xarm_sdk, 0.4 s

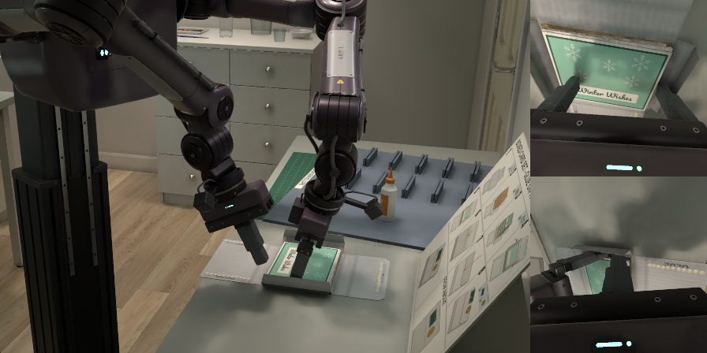R 424 35 64, 39 20 -90, -80 -42 -44, 0. L 444 122 28, -28 -4 -96, 47 -88 -10, 107. Base. Camera 1105 -743 600, -61 71 -36, 75 66 2
right.set_servo_cartesian([423.7, 34.7, 64.3, -154.2, 0.1, -62.4])
right.set_gripper_position(0)
left.set_servo_cartesian([444.3, 122.0, 28.4, -174.1, 15.3, 29.5])
left.set_gripper_position(828)
base.move(0.0, 0.0, 0.0)

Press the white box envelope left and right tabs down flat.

right.set_servo_cartesian([423.7, 35.0, 64.3, -154.2, 0.1, -62.4])
left.set_servo_cartesian([442.2, 126.6, 27.9, -174.1, 15.2, 29.5])
base.move(0.0, -0.1, 0.0)
